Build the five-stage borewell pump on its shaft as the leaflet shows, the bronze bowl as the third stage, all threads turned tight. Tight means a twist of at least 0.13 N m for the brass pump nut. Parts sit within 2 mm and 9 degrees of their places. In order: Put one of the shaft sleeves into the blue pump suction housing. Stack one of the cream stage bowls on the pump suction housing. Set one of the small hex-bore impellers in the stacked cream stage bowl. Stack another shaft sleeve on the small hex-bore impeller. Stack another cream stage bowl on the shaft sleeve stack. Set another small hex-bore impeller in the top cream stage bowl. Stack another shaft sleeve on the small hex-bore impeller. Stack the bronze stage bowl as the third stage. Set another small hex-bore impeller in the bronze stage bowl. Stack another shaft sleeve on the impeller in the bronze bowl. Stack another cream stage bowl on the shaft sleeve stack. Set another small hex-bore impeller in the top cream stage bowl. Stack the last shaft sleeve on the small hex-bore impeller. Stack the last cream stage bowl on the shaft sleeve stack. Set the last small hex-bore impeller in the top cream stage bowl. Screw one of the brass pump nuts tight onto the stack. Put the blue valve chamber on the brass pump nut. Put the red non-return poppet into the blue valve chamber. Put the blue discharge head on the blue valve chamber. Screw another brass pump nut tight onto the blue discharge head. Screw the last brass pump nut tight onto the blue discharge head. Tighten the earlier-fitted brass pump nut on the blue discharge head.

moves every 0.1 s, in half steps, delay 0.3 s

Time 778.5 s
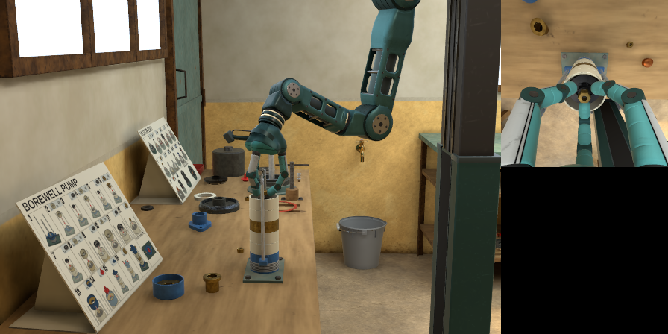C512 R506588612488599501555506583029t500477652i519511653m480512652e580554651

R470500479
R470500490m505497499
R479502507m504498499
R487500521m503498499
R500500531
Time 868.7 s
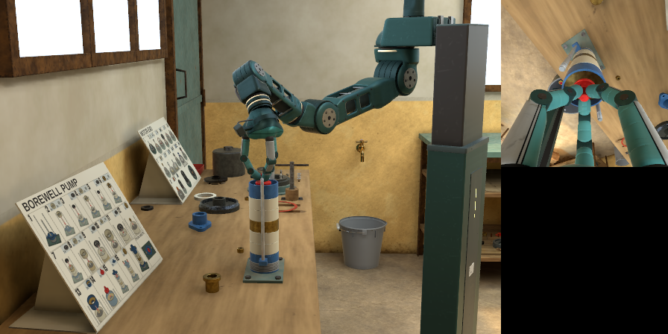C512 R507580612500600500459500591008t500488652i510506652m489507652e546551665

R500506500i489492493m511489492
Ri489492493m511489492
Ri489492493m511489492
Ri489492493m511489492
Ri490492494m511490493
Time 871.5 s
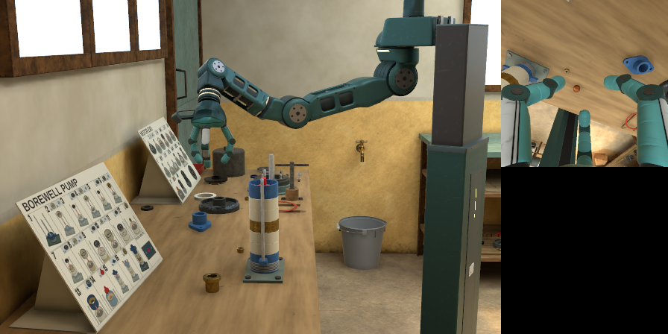C512 R472581661500600500514500599062t500461652i534520652m466520652e531551694

R475558582501522501500
R478560582501522501500
R481560582500522500500
R482558584499522501500
R485558584500522503500
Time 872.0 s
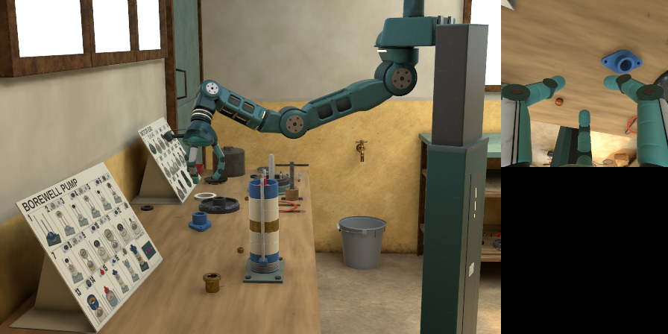C512 R464597684500600500535500594062t500461652i534520652m466520652e531560707

R489552576501520501500
R493542564500518500500
R496528541500512500500
R499512516
hold
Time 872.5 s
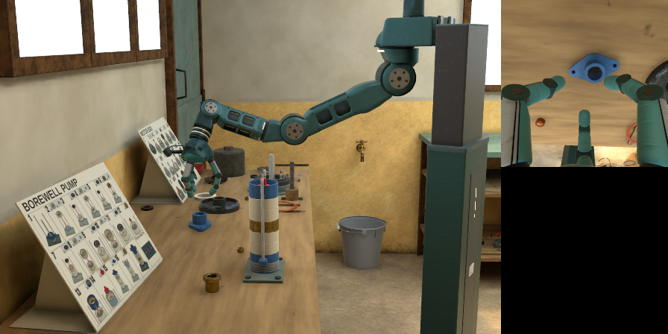C512 R459612706500600500553500585062t500461652i534520652m466520652e533567718

hold
hold
R500504500
R500528503
R500554503
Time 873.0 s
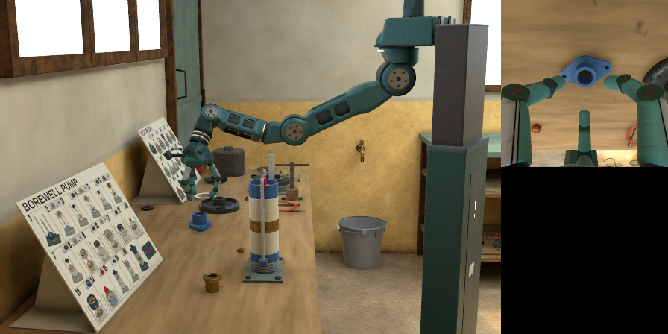C512 R459615709500600500556500583062t500461652i534520652m466520652e534568721

R501562501
R500558500
R500546500
R500532500
R501516501
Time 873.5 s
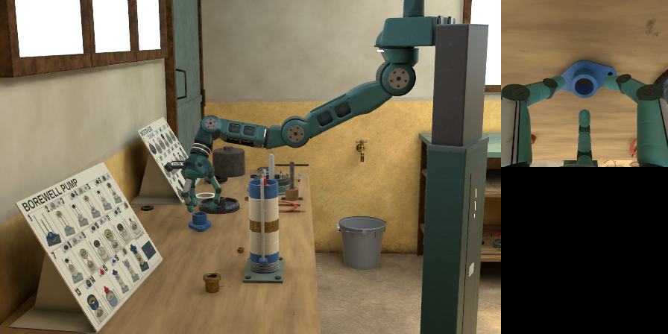C512 R459626710500600500556500583062t500461652i534520652m466520652e535570721

hold
hold
hold
Rt500502500i498499500m502499500
Rt500504500i496498500m504498500
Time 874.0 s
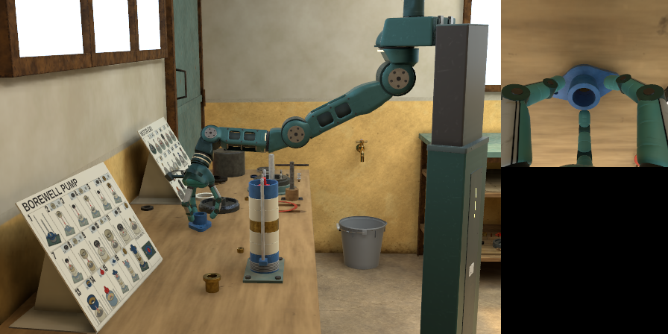C512 R459632710500600500556500583062t500461652i534520652m466520652e535570721

Rt500504500
Rt500504500i496498500m504498500
Rt500504500i496498500m504498500
Rt500504500i496498500m504498500
Rt500504500i496498500m504498500
Rt500504500i496498500m504498500
Rt500504500i496498500m504498500
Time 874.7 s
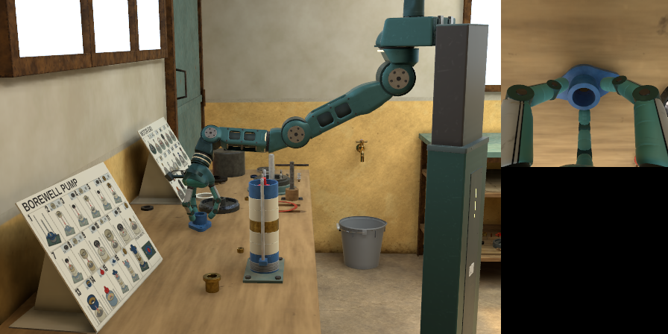C512 R459632710500600500556500583050t500467652i529517652m471517652e535570721

Rt500499500i496498500m504498500
Rt500504498i495497498m505497498
Rt500514495i484491493m516490493
Rt500523491i474485486m526485486
Rt500524490i472484484m528483484
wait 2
R500494500
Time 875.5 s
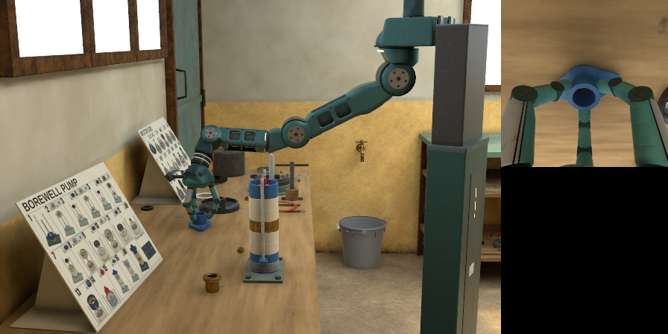C512 R459632710500600500556500583040t500471652i524514652m476514652e535570721

R503468494500504500500
R510440484500508500500
R527428464501508501500
R546434445500506500500
R558454430500504500500
R563478425
R569494422
